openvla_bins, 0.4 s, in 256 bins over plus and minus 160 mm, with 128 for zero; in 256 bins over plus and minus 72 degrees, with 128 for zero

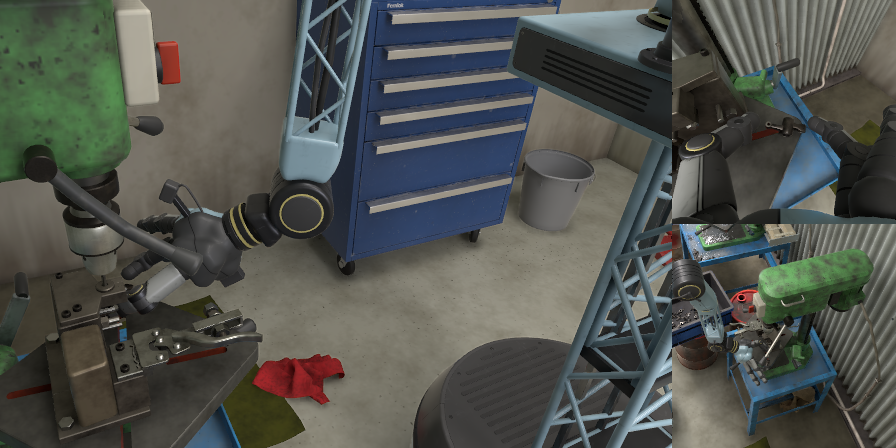R -289 86 801, -88 43 19, -2 -44 90, 65, tips 0 -45 176, 30 124 157, 0 44 178, -30 124 157. Camera 549, 7 -84 -54

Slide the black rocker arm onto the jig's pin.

128 132 132 121 130 126 110 128 128 128 128 128 128 128 128 128 128 128 128
